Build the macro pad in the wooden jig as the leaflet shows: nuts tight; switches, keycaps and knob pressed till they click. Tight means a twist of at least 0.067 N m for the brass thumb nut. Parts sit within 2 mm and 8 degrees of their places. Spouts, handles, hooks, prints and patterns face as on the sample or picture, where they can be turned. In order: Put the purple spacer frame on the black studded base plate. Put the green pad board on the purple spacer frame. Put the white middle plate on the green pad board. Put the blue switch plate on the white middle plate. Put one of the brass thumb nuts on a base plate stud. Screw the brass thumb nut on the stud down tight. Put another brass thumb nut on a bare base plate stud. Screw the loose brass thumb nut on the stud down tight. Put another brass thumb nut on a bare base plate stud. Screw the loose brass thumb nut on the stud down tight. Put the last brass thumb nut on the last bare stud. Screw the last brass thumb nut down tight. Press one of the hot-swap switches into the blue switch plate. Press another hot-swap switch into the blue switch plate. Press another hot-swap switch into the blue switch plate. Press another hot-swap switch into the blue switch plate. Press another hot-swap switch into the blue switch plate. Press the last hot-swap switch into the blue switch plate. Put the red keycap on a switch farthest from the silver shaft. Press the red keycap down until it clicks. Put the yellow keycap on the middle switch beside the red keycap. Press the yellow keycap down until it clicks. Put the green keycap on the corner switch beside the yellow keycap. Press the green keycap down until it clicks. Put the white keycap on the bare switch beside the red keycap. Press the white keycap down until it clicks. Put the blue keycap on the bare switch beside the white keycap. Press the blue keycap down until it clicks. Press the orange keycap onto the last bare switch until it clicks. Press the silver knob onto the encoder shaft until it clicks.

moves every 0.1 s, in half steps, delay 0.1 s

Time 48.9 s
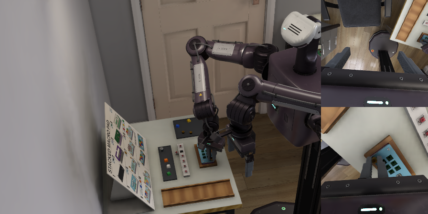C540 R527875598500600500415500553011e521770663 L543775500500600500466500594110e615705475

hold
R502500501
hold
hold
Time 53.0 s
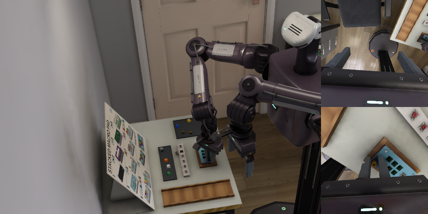C540 R524876596500600500421500561016e520771661 L543776500500600500466500594110e615705475

R534498538
R522498530
R501498511
R480500483
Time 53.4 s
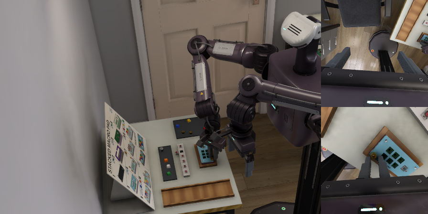C540 R529876601500600499421500561016e523771666 L543775500500600500466500594110e615705475

R470500463
R477498467
R497498489
R522498517e505492506
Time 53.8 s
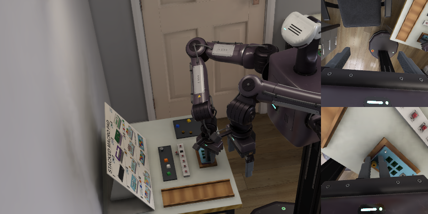C540 R524876596500600500421500561016e520772661 L543776500500600500466500594110e615705475

R535498536e516494530
R520498529e516500528
R500500513e506500508
R480500483e488500477
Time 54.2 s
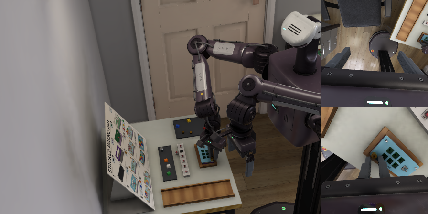C540 R529876601500600499421500561016e522771666 L543775500500600500466500594110e615705475

R472500464
R477498467
R498498487
R520498515
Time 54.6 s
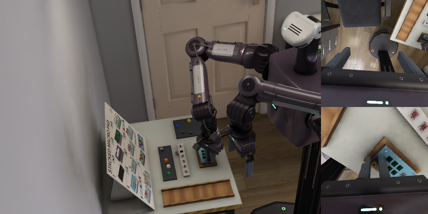C540 R525876596501600500421501561016e520771661 L543776500500600500466500594110e615705475

R535500536
R524500529
hold
hold
